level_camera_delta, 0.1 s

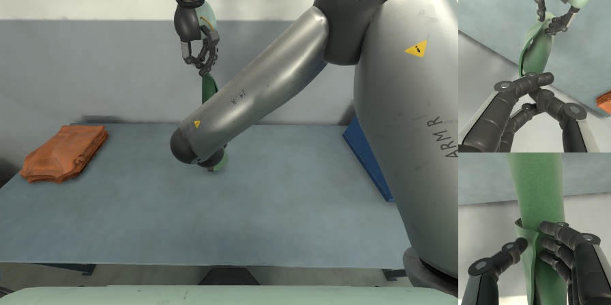R -50 408 447, 0 55 83, -100 -1 1, 17, tips 0 -19 145, 23 16 146, 0 16 146, -23 13 147. L -75 176 486, 1 95 31, -89 15 -44, 0, tips 0 1 142, 23 14 139, 0 -13 150, -23 12 139. Base. Head 0 48. Camera 679, 0 75 67, 100 0 0

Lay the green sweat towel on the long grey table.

R500500500500500500493t500504500i500496500m500496500r500495500 L500500500500500500500t500479485i500500500m500525489r500500500 B500500500 E500499
